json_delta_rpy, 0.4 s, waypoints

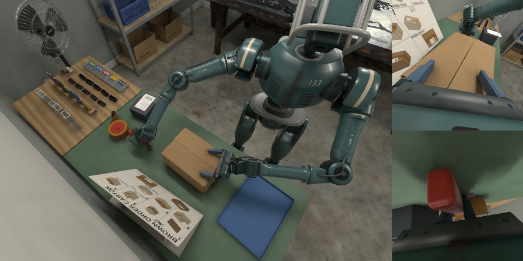R 466 -663 880, -10 -70 -71, 99 -13 0, 22. L 466 -203 1000, 13 -90 -42, -99 -14 0, 105. Base. Camera 777 -61 1830, -45 -27 -85, -47 88 -3

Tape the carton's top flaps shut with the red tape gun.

{"right": {"position": {"x": 13.9, "y": 5.2, "z": 51.0}, "rotation": {"roll": 1.4, "pitch": -5.2, "yaw": -2.3}, "grip": 0.00}, "left": {"position": {"x": 0.1, "y": 1.2, "z": -9.4}, "rotation": {"roll": 1.4, "pitch": 0.6, "yaw": 0.0}}, "base": {"forward": -0.1, "left": -0.1, "turn_left": 0.0}}
